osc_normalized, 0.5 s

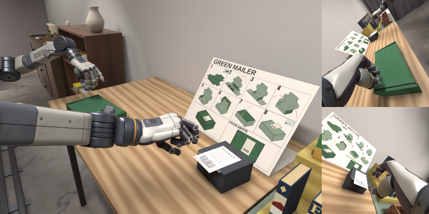R 546 -576 958, 57 -24 -79, 73 -30 62, 35, tips 15 22 124, 23 72 125, 6 72 125, -10 40 66, -22 39 60. L 535 13 939, 5 -20 -98, -27 94 -21, 5, tips 15 -30 124, 21 -50 126, 4 -50 125, -13 -51 122, -28 -104 102. Base. Camera 209 -900 1293, 56 70 -44, 78 -63 0

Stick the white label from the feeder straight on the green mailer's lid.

[0.083, -0.008, -0.263, -0.082, -0.198, -0.001, 0.37, 0.004, 0.030, -0.005, 0.000, -0.006, 0.000, 0.000, -0.014, 0.000, 0.000, 0.000, 0.000, 0.000, 0.000, 0.000, 0.000, 0.000, 0.000, 0.000, 0.000, 0.000, 1.00, -0.005, -0.039, 0.000, 0.000, 0.000, 0.000, 0.000, 0.000, 0.000, 0.000, 0.000, 0.000, 0.000, 0.000, 0.000, 0.000, 0.000, 0.000]
